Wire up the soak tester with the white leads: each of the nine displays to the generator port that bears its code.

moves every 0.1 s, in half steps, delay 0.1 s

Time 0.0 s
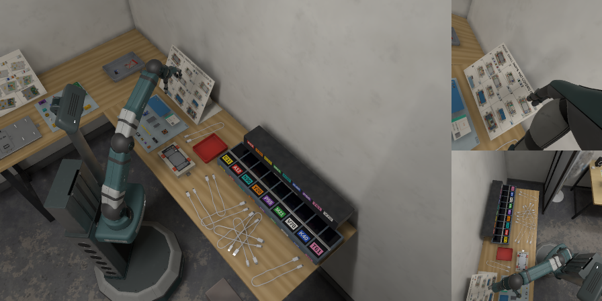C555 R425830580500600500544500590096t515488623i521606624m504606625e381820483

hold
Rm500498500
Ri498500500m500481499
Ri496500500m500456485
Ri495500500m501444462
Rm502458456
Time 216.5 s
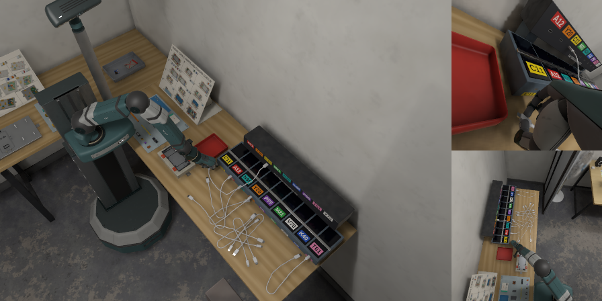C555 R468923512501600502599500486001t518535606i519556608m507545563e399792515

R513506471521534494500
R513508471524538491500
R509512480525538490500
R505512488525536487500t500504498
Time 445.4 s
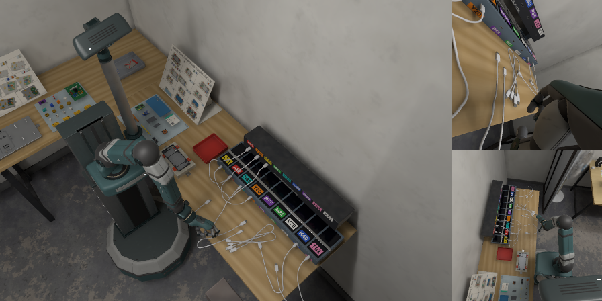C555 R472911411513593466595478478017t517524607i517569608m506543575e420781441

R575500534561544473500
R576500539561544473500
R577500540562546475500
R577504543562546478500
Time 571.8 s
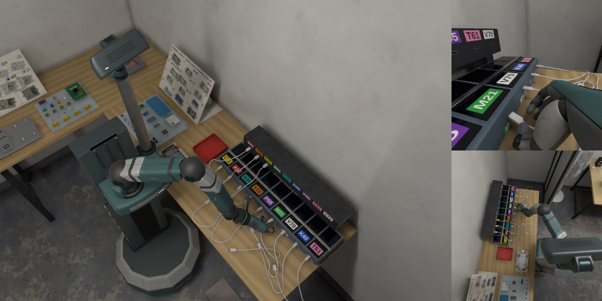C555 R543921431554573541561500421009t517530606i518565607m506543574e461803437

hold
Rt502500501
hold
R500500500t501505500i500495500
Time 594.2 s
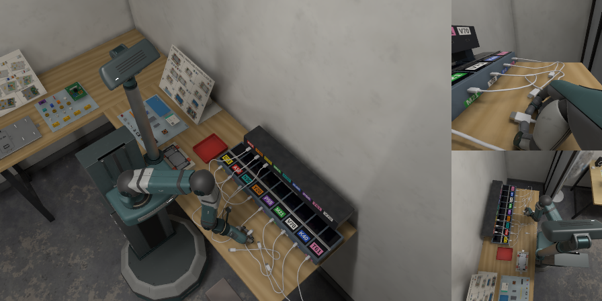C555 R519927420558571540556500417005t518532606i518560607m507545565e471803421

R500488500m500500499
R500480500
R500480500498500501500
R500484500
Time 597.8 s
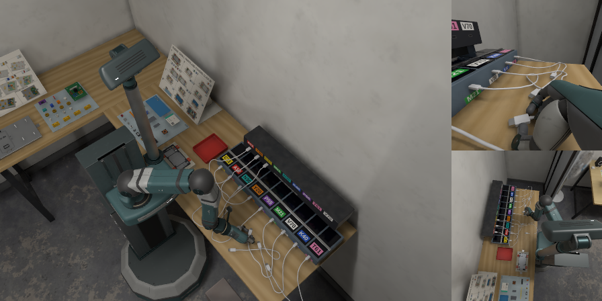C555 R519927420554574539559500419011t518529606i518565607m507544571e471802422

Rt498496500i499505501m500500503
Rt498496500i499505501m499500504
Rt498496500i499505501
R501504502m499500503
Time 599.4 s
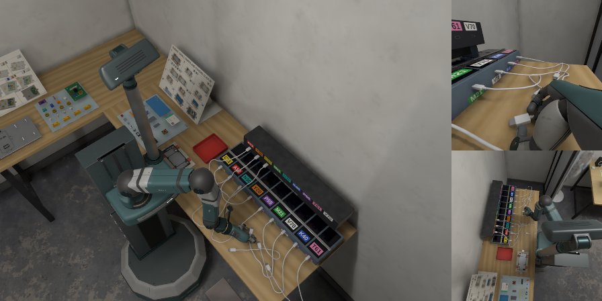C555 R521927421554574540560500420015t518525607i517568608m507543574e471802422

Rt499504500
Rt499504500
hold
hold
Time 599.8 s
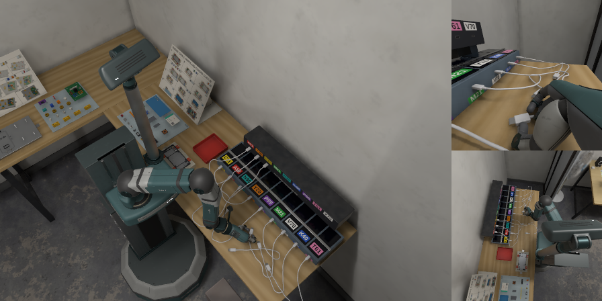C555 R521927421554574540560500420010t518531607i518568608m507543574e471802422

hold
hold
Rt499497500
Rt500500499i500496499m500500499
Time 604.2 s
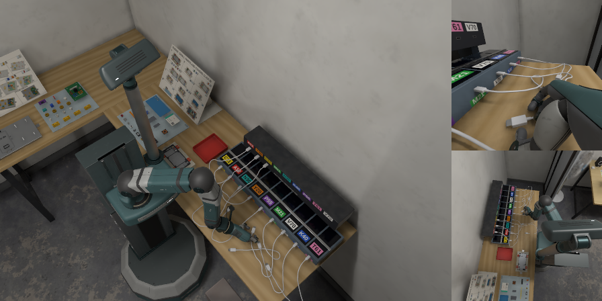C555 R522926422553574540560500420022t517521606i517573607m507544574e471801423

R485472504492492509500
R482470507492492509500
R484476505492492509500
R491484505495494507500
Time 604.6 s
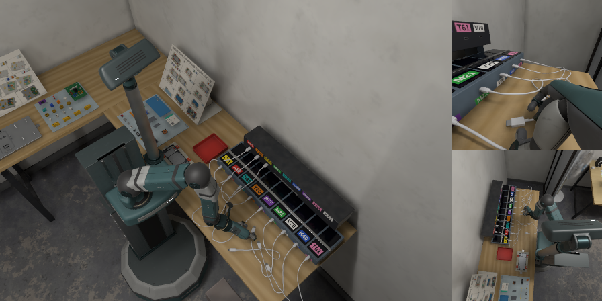C555 R519921423547579539564500423022t517521606i517573607m507544574e468794424

R497492503
hold
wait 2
R507502502502500499500t500501500i500499500
R514504507503500497500t499504499i500496499m500500499
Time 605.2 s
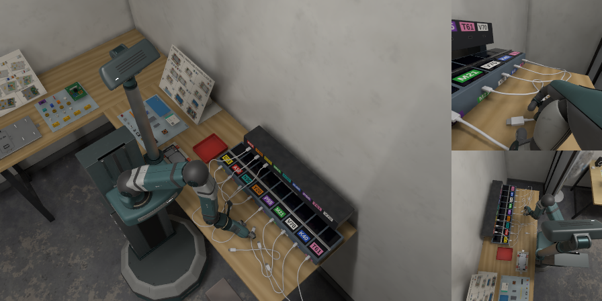C555 R518920423545581538565500424022t517521606i517573607m507544574e466791424

R522510511505500496500t500501500i500499500m499500500
R524516511503502495500t500504499i500496499m500500498
R521522506503502495500t500500501i500499500m500500501
R513526500t500503500i500496499m500500499
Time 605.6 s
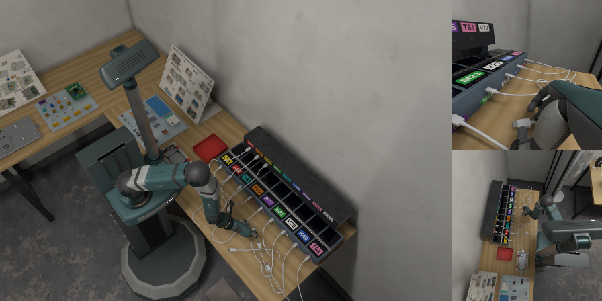C555 R522921425547579540565500424018t517523606i517570607m506544573e468794426

R506524498t500500501i500500501m500500501
R503518497t500503499i500496499m500500499
R503512497t500499500i500502501m500500501
R500508497
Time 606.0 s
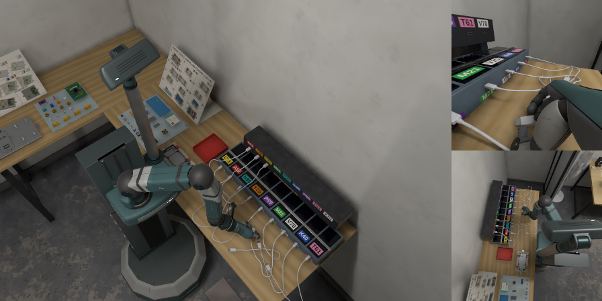C555 R524926425548578541565500424015t517525606i517568607m506544573e470800425

R499504498t500498501
hold
Rm500500501
hold
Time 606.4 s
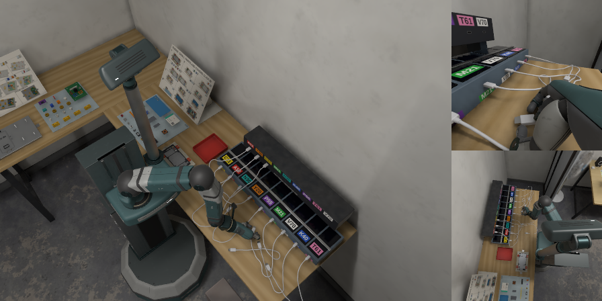C555 R524927425548578540565500424017t518524606i517570607m506543574e471800425

Rt499499500m500500502
Rt499505500i500495500m500500501
hold
Ri500495500
Ri501495500
Rt500502500i501495500
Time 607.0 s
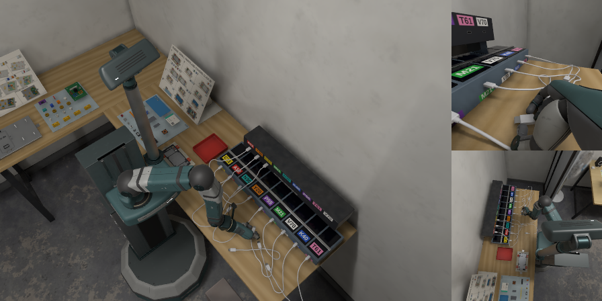C555 R524927425548578541565500424011t518528607i518565608m506543574e471800425

Rt500499500i501495500
Rt500500499i500498499
Rt500504498i501495498m500500498
Rt500509497i501492496m500500497
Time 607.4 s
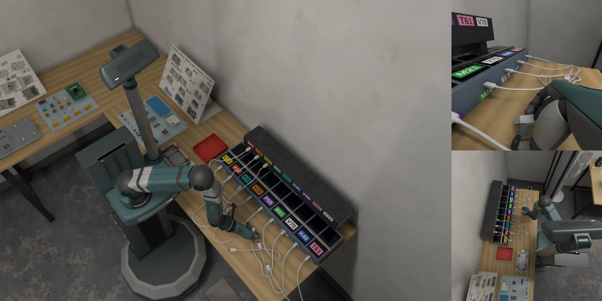C555 R524927425548578540565500424009t518528606i518561608m506543574e471800425

Rt500509497m500500497
R500500500m500500497
R500496500t500504499i501496499m500500497
R500490500t500503499i501497499m500500497
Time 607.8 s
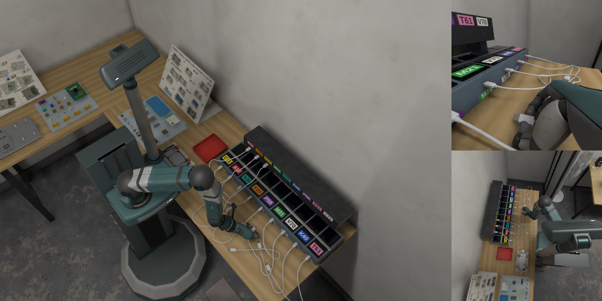C555 R524927425548578541565500424005t518532606i518559607m506543570e471801425

R500484500t500502499m500500497
R500480500m500500497
R500482500m500500497
R500488500
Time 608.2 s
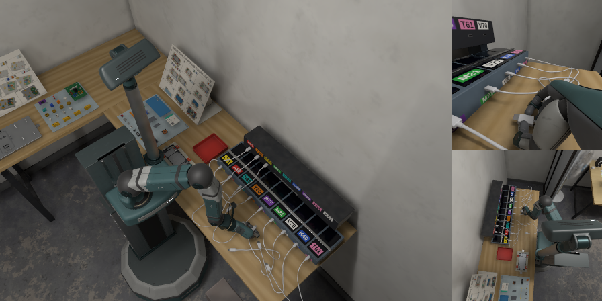C555 R524924425548578541565500424004t518532606i519560608m506544566e470798425

hold
R500498500i500496498m500501499
hold
hold
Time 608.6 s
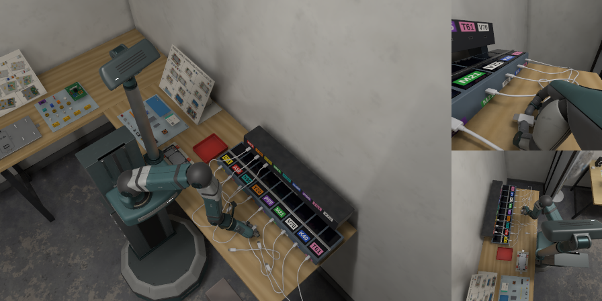C555 R525923425548578541565500424004t518532606i518560608m506544564e469796426

R508492501t500502498i501495498
R521480504502500499500t500505497i501493497
R539460504503500497500m500500499
R555442507503500497500t500506497i502492496
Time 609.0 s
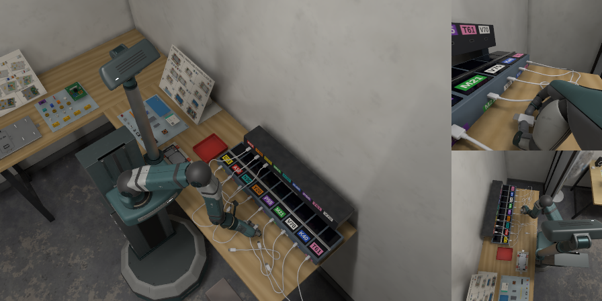C555 R527920425548577541565500424005t518532606i518560608m506544564e468795426

R564428509505500496500
R567422510503500495500
R566422508503500495500
R560430507
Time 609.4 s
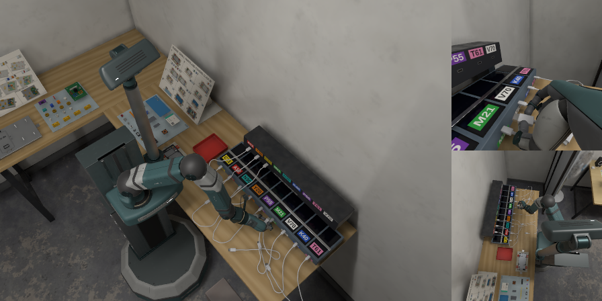C555 R541905427551575543565500424004t519532606i519559608m506544563e464787429

R545448507502500499500
R528466506502500499500
R513482503500500497500
hold
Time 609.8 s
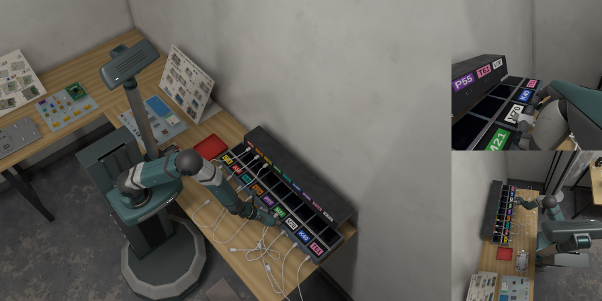C555 R549896429551573545565501424004t519532606i519559608m506544563e461781430

R500500500
R500500500
hold
B505500500
B511500500
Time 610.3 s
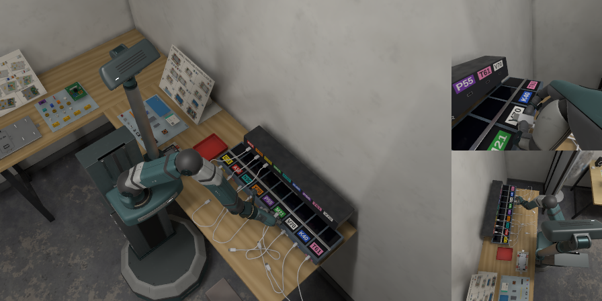C555 R549895429552573545565500424004t519532606i519559608m506544563e460781430

B512500500
hold
hold
R498498504500500500500
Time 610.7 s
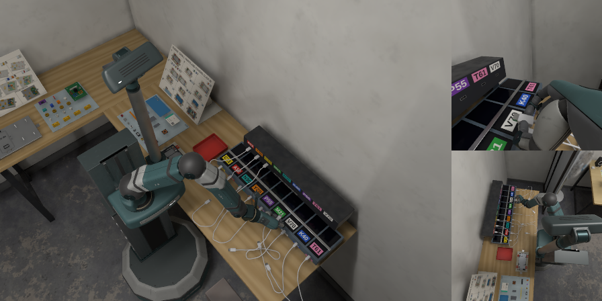C555 R552895426552573545565500424004t519532606i519559608m506544563e463781428

R500500500
hold
hold
hold
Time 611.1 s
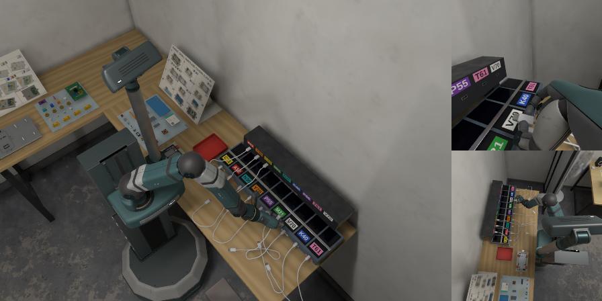C555 R552895426552573545565500424004t519532606i519559608m506544563e463781428

hold
R513500497
R530500496498500501500
R558500489
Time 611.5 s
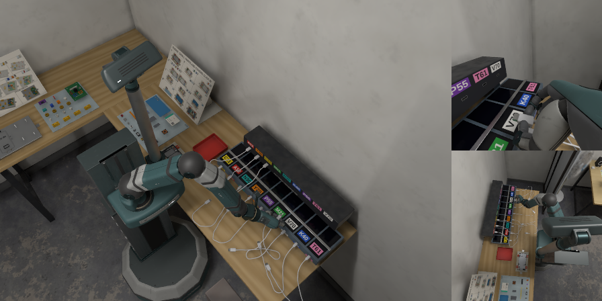C555 R553895426552573545565500424004t519532606i519559608m506544563e463782428

R580500484497498503500
R596502481498498504500t500507497i501491496
R602500479498498504500t500509496i501490495
R605500476497498503500t500510495i501488494
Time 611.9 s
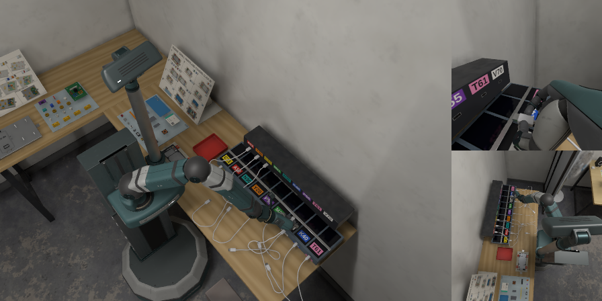C555 R570896423549575544566501425004t519532607i519559608m506544563e467788427

R603500475497498503500t501512494i502487493
R600502477497498503500t501514493i503486492
R594502480497498503500t501515491i503485490
R575504488
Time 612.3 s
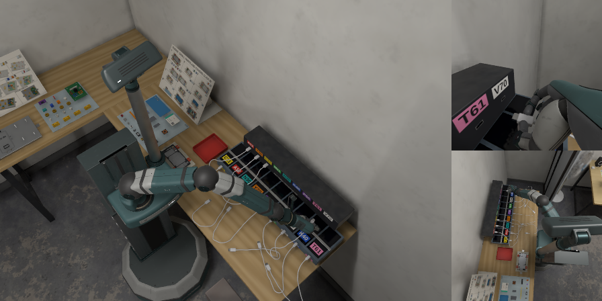C555 R594896419546578543567501426004t519532607i518559608m506544563e476807425

R556504496498498501500
R534504503
R517504505t500514492i503487492m500501499
R505502503500500497500t500512493i503488493
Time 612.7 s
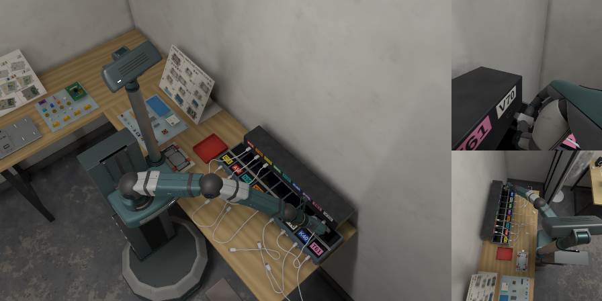C555 R602897419545578543568501427004t519532607i518558608m506545563e479818426

Rt499508495i502492495
Rt499507496i501493496
hold
Ri500492496
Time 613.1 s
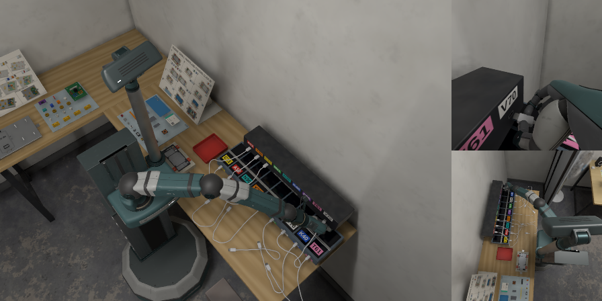C555 R602897419546578543568501427005t518533607i520559608m506545562e479818426

hold
hold
R503500500t500507496i501491495
R504500502t500508496
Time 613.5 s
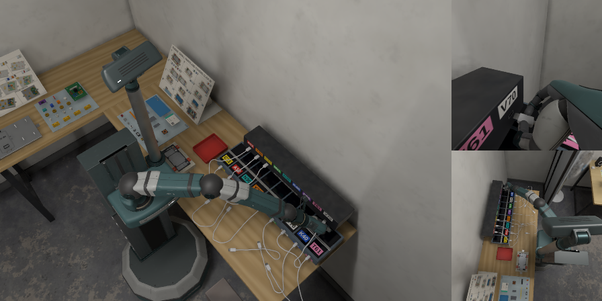C555 R602897419546578543568501427005t518533607i519559608m506545562e479818426

R507500502i501490495
hold
R504500502
R505500503
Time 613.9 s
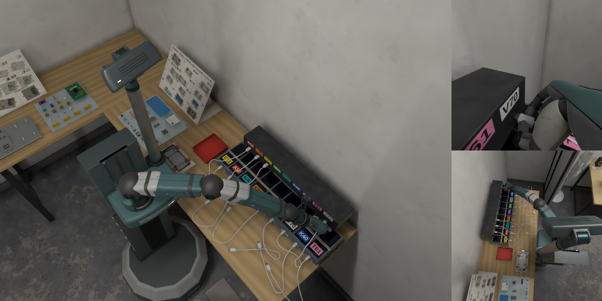C555 R603898420545578543568501427005t518532607i518559608m506545562e479820426

R504502502
R504502502t501509495i502490494
R503498503t501511494i503488493
R501496504t501513493i503486491
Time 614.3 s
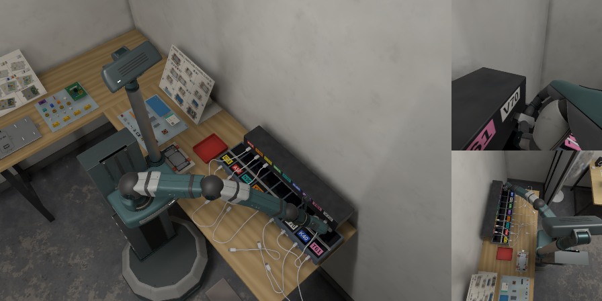C555 R604898420545578543568501427005t518533607i518559608m506545562e479821426

Rt502515492i503484490
R504500505500500500500t502516491i501483489
Rt502514492i502485490
Rt502516491i503483489
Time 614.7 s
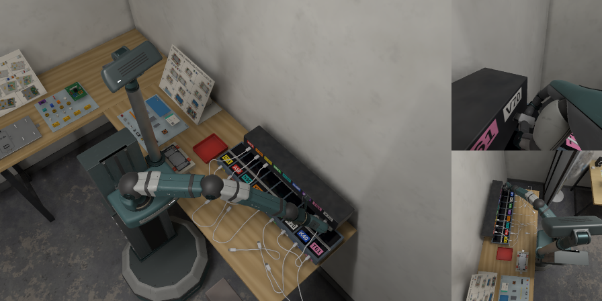C555 R604898421545578544568501427004t518533607i519559608m506545562e479821426

Rt502518490i503481488
hold
hold
R503498500t503518489
